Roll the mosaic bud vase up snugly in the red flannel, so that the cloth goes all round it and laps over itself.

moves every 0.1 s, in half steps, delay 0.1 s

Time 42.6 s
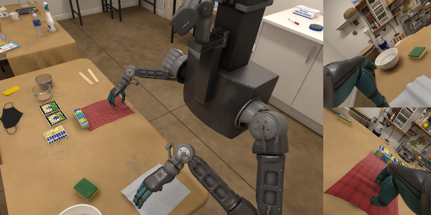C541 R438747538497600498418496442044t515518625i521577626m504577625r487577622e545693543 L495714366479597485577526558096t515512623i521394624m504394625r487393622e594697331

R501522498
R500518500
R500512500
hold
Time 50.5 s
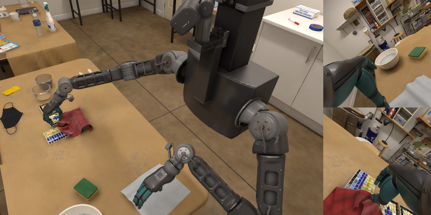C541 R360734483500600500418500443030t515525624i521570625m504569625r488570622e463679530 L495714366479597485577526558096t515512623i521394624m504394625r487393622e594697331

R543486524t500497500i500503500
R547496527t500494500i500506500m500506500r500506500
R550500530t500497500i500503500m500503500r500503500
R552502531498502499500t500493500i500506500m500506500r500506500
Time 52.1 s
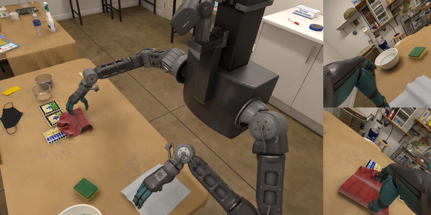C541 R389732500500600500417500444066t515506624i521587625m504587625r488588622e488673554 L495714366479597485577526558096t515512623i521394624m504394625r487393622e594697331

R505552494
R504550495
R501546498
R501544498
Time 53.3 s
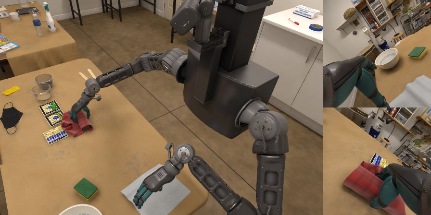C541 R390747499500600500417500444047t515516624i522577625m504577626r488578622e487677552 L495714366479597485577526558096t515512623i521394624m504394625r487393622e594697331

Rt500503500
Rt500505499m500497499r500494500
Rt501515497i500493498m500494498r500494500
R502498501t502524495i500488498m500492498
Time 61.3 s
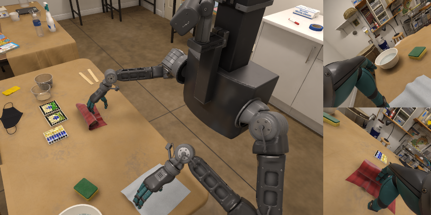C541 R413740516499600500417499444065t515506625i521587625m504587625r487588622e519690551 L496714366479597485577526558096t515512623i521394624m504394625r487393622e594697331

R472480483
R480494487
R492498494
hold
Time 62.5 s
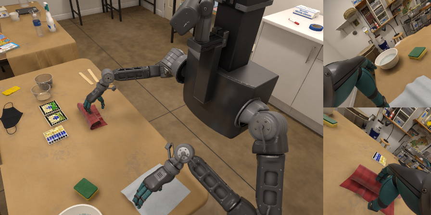C541 R409739514499600499417498444066t515506625i521587625m504587624r487588622e515690551 L495714366479597485577526558096t515512623i521394624m504394625r487393622e594697331

R529512515m500499501
R530514516
R529518515m500497501
R529522515i500497501m500496502
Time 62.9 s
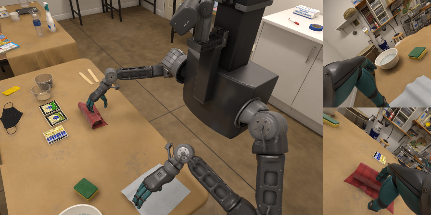C541 R413739516498600499417498444068t515506625i521589625m504590625r487588622e520689552 L495714366479597485577526558096t515512623i521394624m504394625r487393622e594697331

R529526515m500496501
R528532512i500497501
R524528509i500501500m500499500
R521502509i500502500m500501500
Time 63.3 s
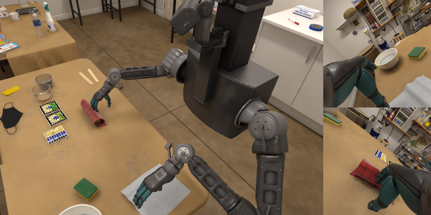C541 R417742520498600499417498444063t515506625i521585626m504585626r487588622e525689552 L495715366479597485577526558096t515512623i521394624m504394625r487393622e594697331

R523476513m500502500
R517450511
R508442506m500502500
R500460500
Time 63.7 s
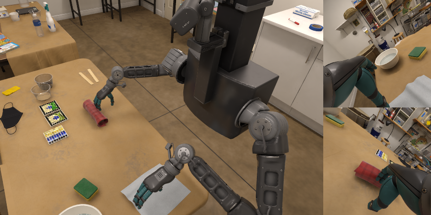C541 R422736522500600500417500444065t515506625i521587626m504586626r487588622e529687553 L496714366479597485577526558096t515512623i521394624m504394625r487393622e594697331

hold
R500500500
hold
hold
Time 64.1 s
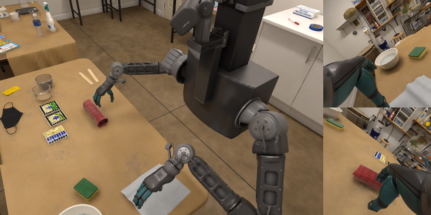C541 R422733522500600500417500444066t515506625i521587626m504587626r487588622e528686554 L495714366479597485577526558096t515512623i521394624m504394625r487393622e594697331

hold
R506480505t500499500i500502500m500502500r500501500
R515458510t500496500i500504500m500504500r500503500e516498500
R523438516e522512489
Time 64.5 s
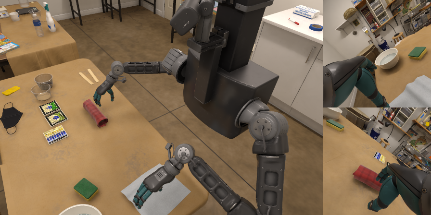C541 R423729523500600500417500444069t515505625i521589626m504589626r487589622e530686554 L495714366479597485577526558096t515512623i521394624m504394625r487393622e594697331

R529426518t500495500i500504500m500504500r500504500e521518483
R531418519e519504492
R529418521t500497499i500503499m500503499r500503500e515490504
R525430517e506500499
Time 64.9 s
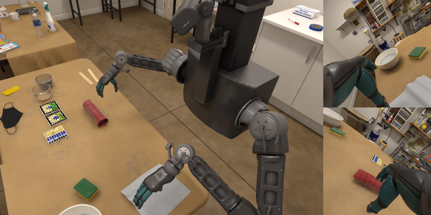C541 R429715527500600500417500444077t515501625i521592626m504593626r487593622e533688552 L495714365479597485577526558096t515512623i521394624m504394625r487393622e594697331

R520450513t500499500e499516489
R511472506i500501500e496516489
Re497506498
hold
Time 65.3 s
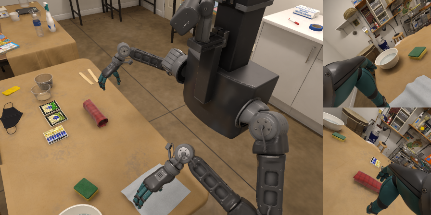C541 R432705529500600500417500444080t515499624i521594625m504594625r487594622e534689550 L495714365479597485577526558096t515512623i521394624m504394625r487393622e594697331

hold
hold
hold
hold
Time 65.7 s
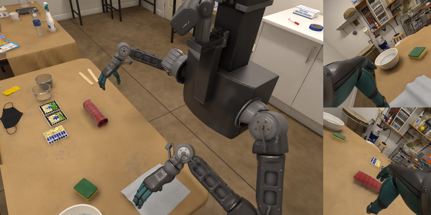C541 R432705529500600500417500444080t515499625i521594625m504594625r487594622e534689551 L495714366479597485577526558096t515512623i521394624m504394625r487393622e594697331

hold
hold
hold
hold
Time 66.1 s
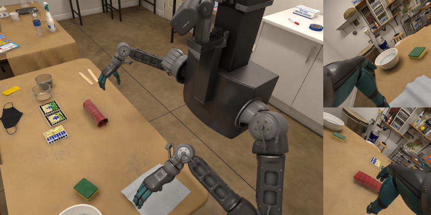C541 R432706529500600500417500444080t515499625i521594625m504594625r487594622e534689551 L495714366479597485577526558096t515512623i521394624m504394625r487393622e594697331

hold
hold
hold
hold
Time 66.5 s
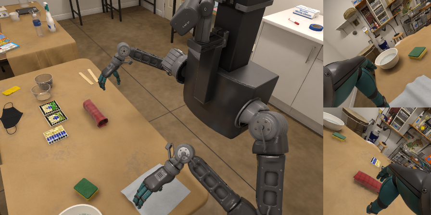C541 R432706529500600500417500444080t515499625i521594625m504594625r487594622e534689551 L495714366479597485577526558096t515512623i521394624m504394625r487393622e594697331

done
